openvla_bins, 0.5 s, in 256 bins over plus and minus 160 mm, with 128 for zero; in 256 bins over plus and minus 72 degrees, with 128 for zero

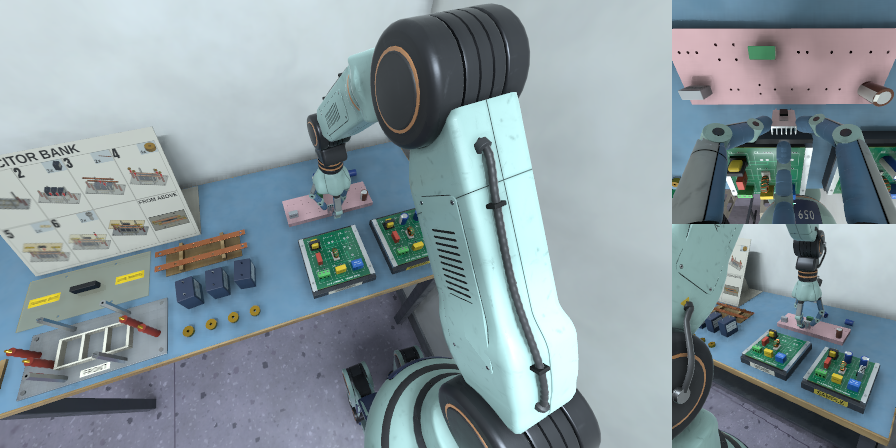R -8 -47 772, 3 60 80, 98 16 -15, 30, tips 0 -24 146, 20 12 146, -19 11 146. Base. Camera 1489, 0 -54 -84

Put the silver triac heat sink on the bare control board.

131 129 116 129 122 118 48 128 128 128 128 128 128 128 128 128 128 128 128
